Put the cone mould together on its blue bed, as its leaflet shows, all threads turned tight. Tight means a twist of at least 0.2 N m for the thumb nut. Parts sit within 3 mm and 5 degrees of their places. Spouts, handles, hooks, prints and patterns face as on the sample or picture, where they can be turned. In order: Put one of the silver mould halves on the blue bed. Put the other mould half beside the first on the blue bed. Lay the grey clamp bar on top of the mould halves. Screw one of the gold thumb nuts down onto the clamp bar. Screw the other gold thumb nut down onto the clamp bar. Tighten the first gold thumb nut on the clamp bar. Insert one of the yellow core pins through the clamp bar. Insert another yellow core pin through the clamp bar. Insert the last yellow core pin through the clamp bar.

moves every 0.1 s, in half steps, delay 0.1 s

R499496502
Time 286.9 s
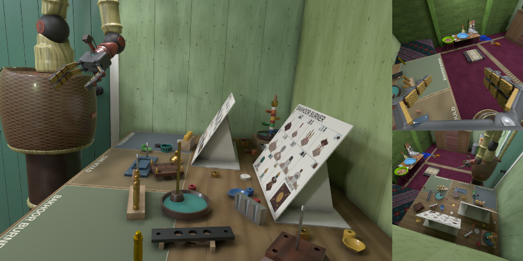C513 R400520468469557424407500538132e393381535

R499500502
R499510502e503514500
R496522502e503528500
R496534502e503538500
R499542502e507546498
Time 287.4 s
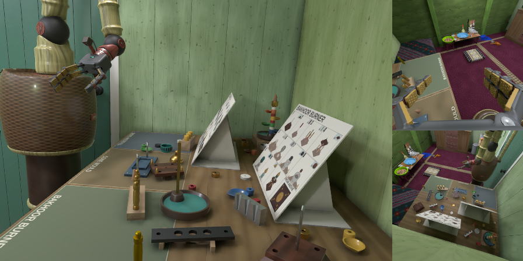C513 R400524468469557424407500538132e393386535

R499550502e511552496
R499548502e508550497
R499542502e503546500
R496542502e503546500
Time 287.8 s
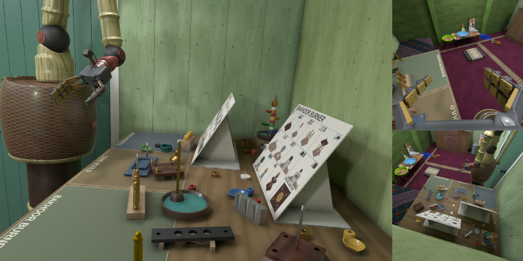C513 R400533468469557424407500538132e395394535

R496538502e502544501
R497538503e502542501
R499538502e502542501
R499540502e503544500
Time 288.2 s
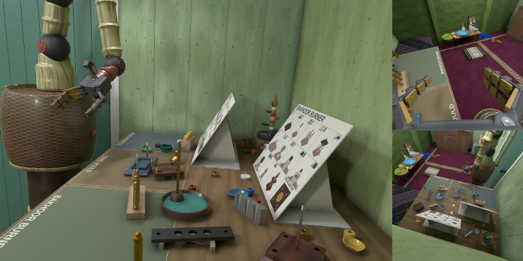C513 R400544468469557424407500537132e394406535

R499540502e504546498
R499538502e503544500
R497538500e503542500
R496536502e502542501
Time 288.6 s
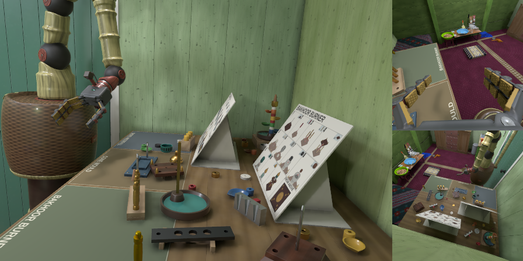C513 R400552468469557424407500538132e394412535

R497536503e502542501
R499534502e502540501
R499528502e497534503
R499516502e495524503
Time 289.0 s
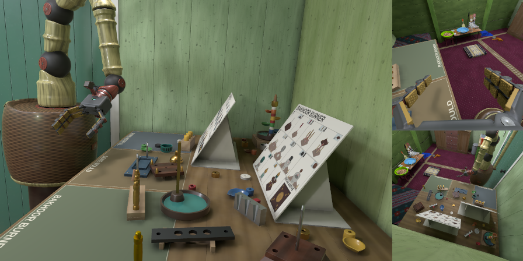C513 R400560468469557424407500537132e394421535

hold
hold
hold
hold
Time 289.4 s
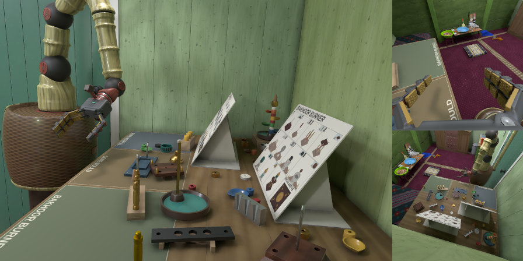C513 R400562468469557424407500537132e393423536

hold
B501500500
B507500500
B517499500
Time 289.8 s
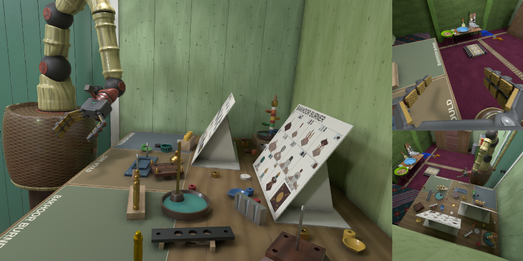C513 R400562468469557424407500537132e394424535

B527498500
B534498500
B535498500
B532498500
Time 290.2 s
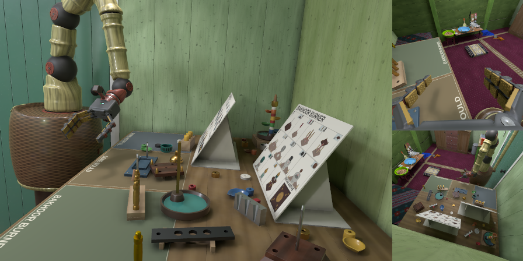C513 R410562467469557424407500537132e404424534

R492496501 B526498500
B517499500
hold
hold
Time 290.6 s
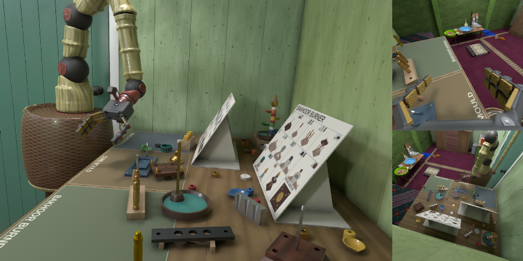C513 R421563466469557424407500538132e414423533

hold
hold
hold
hold
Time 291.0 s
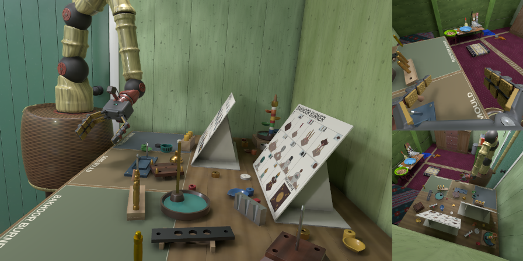C513 R421562466469557424407500538132e415424533

hold
hold
R499494502500500500460
R503490503500500500460
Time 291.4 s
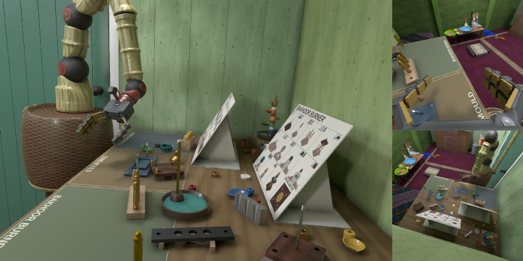C513 R421563466469557424407500537132e414424533

R516476509500500500460
R531464516500498500500
R553450524504496501460
R569442530507494501460
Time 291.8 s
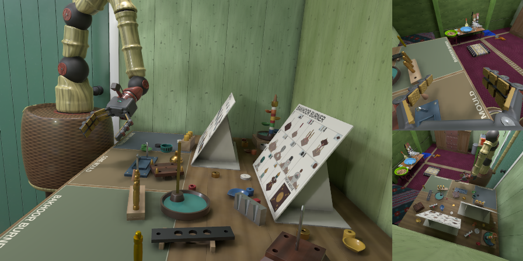C513 R425559468470557424407500537124e413421536

R584440534510490501460
R587442537512488502460
R591444538512488502460
R591446538512486502460
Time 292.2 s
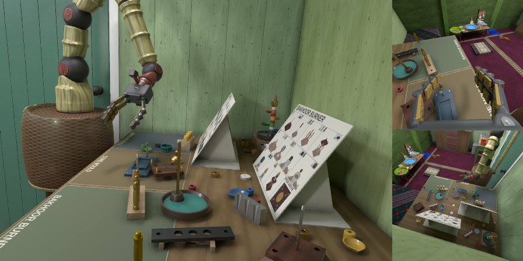C513 R444545476475562426405496529084e409413545

R594448538512486502460
R594450538512486502466
R595452539512486502500
R595454539512486502500
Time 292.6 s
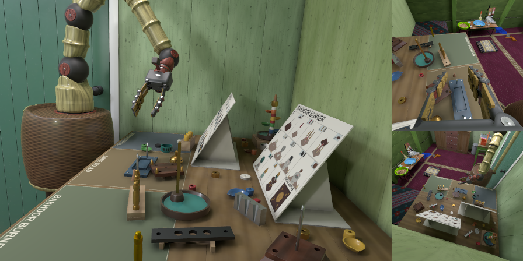C513 R464535484480568429402492519048e409411550

R595454539511484499500
R595456539511484499500
R595458539510484501500
R598462539510484501500
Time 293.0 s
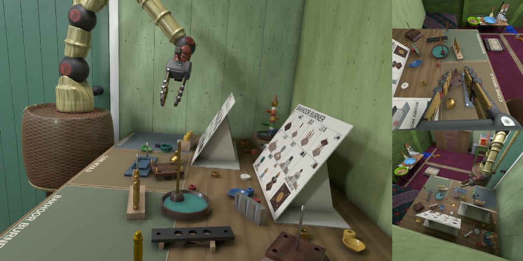C513 R482527492486573433401490509036e411410552

R598466539510484501500
R598466539508484499500
R598468542508484499500
R598470542508484499500
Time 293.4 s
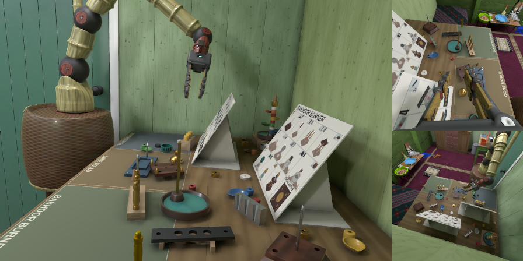C513 R503520500493577437401488497036e418413554

R598476542507482498500
R600478540507482498500
R601482542507482498500
R603486540508482497500
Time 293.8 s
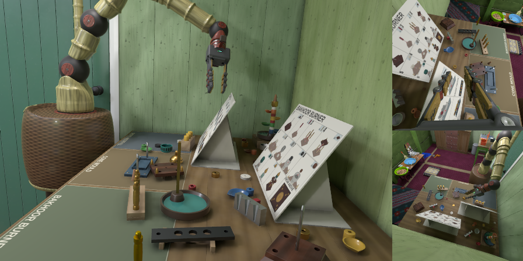C513 R528514511501581441402489483036e431420557

R600492540507482498500
R600496540507482498500
R601506542505482497500
R600514540505482497500
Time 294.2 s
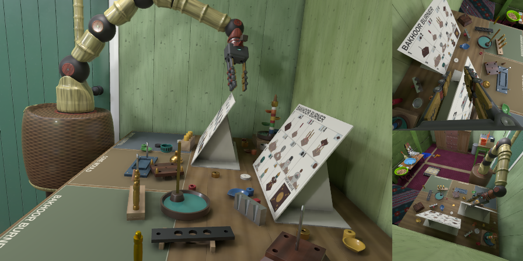C513 R550513520508584446405490471036e444431559

R598522539505482497500
R597532538507482495500
R591544535505482494500
R585556533504482495500
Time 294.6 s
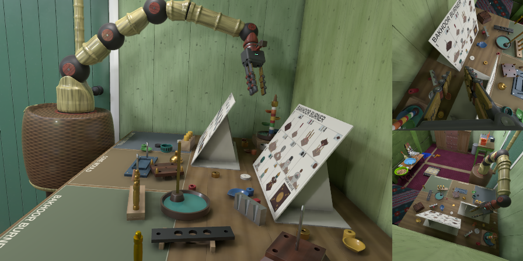C513 R569518528514586450409492460036e454443561

R578568529504482495500
R567580526504482495500
R556590521502482494500
R545596518502482494500
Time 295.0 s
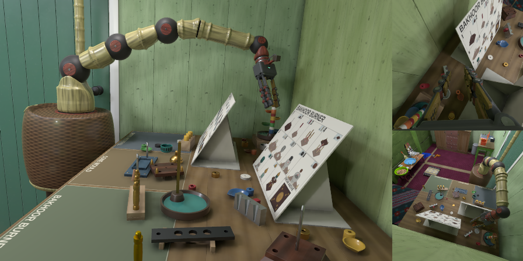C513 R586532535522587455414495449036e466463563

R532602512502482494500
R523606507502484494500
R513604503502486494500
R504600501503490497500
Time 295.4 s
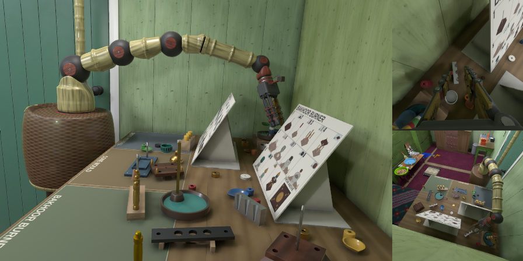C513 R596556539530587460422498438036e471478563

R500576500503494497500
R497554497
R497524497
R494506498
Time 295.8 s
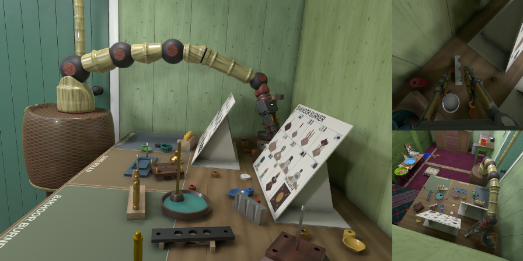C513 R597571539532587462424500435036e472482563

R494498498
hold
hold
hold
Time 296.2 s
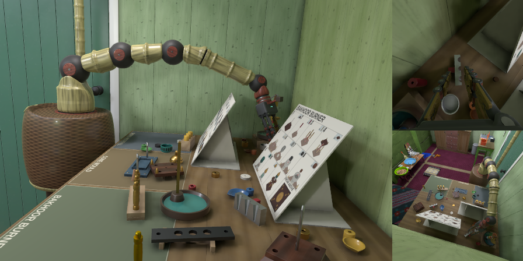C513 R597572539533587462424500435036e472483563

hold
R491494498
hold
R493492496
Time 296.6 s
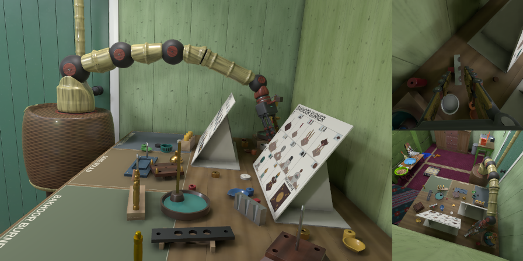C513 R596572539533587462424500435036e472483563

R494496498
hold
hold
hold
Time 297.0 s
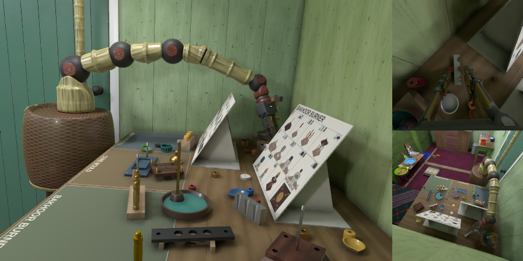C513 R596572539533587462424500435036e472482562

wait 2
R496500499
R496508499500498500500
R496520499
R496530499
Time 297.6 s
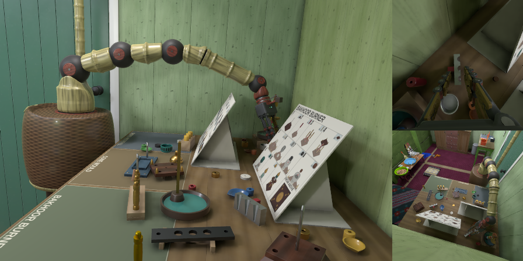C513 R596575539533587463425500434036e472483562

R496532499
R497526500498500499473
R496514499
R496506499
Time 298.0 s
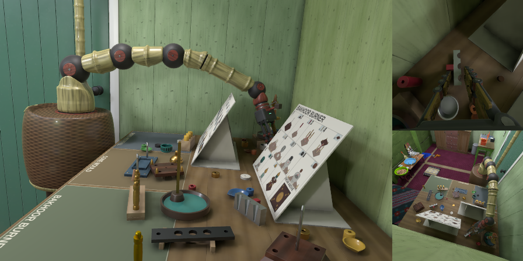C513 R596581540533586462425500434036e473487563

hold
hold
hold
hold
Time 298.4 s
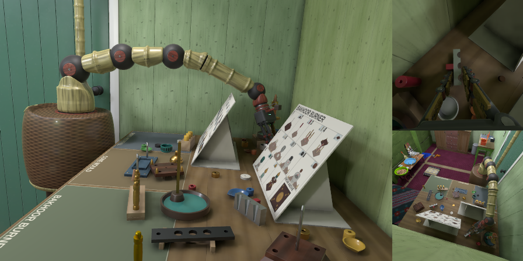C513 R596581539533586462425500434020e473487563

hold
hold
hold
R496494499
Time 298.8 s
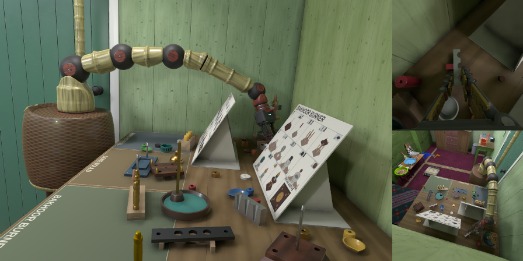C513 R596581539533586462425500434020e473487563

R496490499
R496474499
R495454496
R493424496500502500500
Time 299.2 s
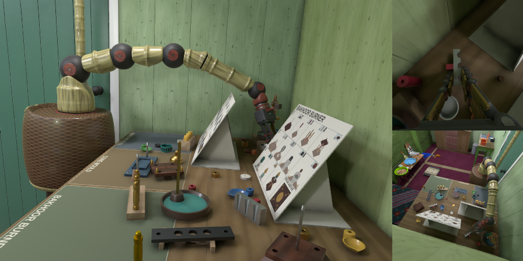C513 R596579540533586462425500434020e473486563

R488404495502504501500
R487388497502508501500
R481386494502510501500
R475386492500512500500
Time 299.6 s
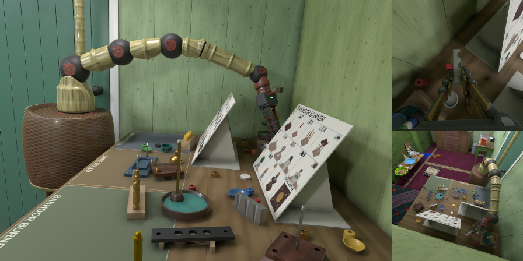C513 R595560539531587462422500437020e470476563

R468384488500512500500
R459388486502512501500
R450392484502512501500
R442398479502514501500
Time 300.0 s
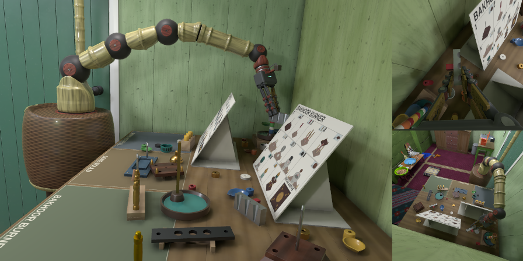C513 R588537537527588460417500444020e465462562

R434402478502514501500
R424412475502514501500
R417418471500514500500
R409430468499512502500
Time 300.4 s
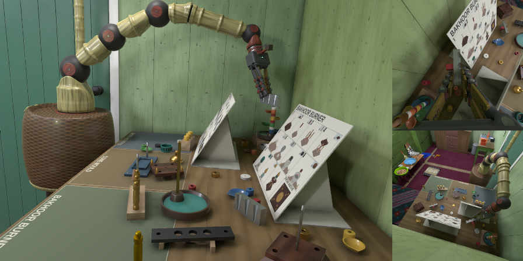C513 R572516532523588458412501453020e451439560

R404440468500512503500
R399452467500514503500
R395462466500514503500
R392474463500514503500
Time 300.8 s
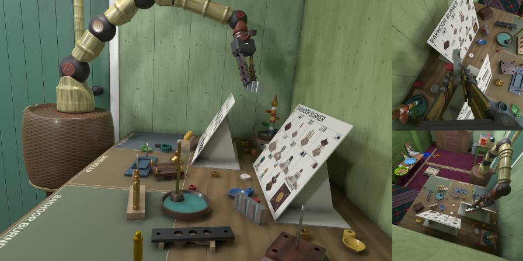C513 R551506525519588457408500461020e435423558

R388482462502514501500
R388492462500514500500
R389500463499514502500
R391510465499514502500
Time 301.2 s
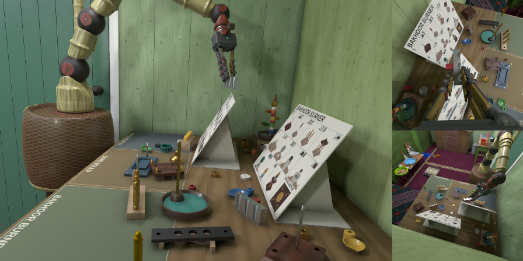C513 R531505519516588456405501469020e421414556

R392518466500512503500
R392524466499512502500
R392530466499514502500
R397536467499514502500
